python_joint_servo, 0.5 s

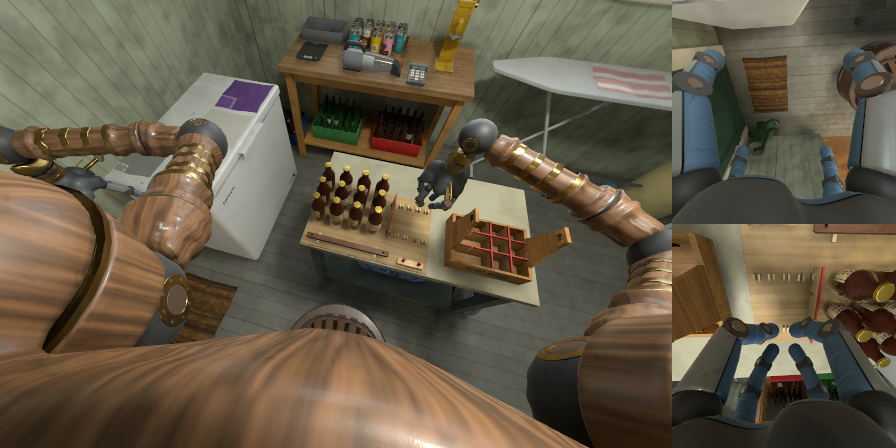R joints 57 71 -96 116 72 -90 18, 596 -223 211, 0 6 -100, 76 65 4, 28, tips 0 -24 179, 24 0 179, 0 24 179, -24 0 179. L joints 19 69 84 97 -70 -98 13, 334 811 237, -1 0 -100, 61 -80 0, 195, tips 0 110 179, 110 0 179, 0 -110 179, -110 0 179. Torso joints 454. Base. Camera 100 13 879, 45 9 -89, 19 -98 0
right.servo_j([1.001, 1.245, -1.667, 2.020, 1.263, -1.569, 0.316])
right.gripper.move(0.028)
right.move_thumb(0.000, -0.024, 0.179)
right.move_index(0.024, 0.000, 0.179)
right.move_middle(0.000, 0.024, 0.179)
right.move_ring(-0.024, 0.000, 0.179)
left.servo_j([0.339, 1.211, 1.469, 1.696, -1.226, -1.710, 0.230])
left.gripper.move(0.195)
left.move_thumb(0.000, 0.110, 0.179)
left.move_index(0.110, 0.000, 0.179)
left.move_middle(0.000, -0.110, 0.179)
left.move_ring(-0.110, 0.000, 0.179)
torso.move(0.454)
base.move(0.000, 0.000, 0.000)

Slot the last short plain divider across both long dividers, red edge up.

right.servo_j([0.852, 1.131, -1.737, 1.889, 1.137, -1.472, 0.362])
right.move_thumb(0.000, -0.023, 0.178)
left.servo_j([0.339, 1.211, 1.469, 1.696, -1.226, -1.710, 0.229])
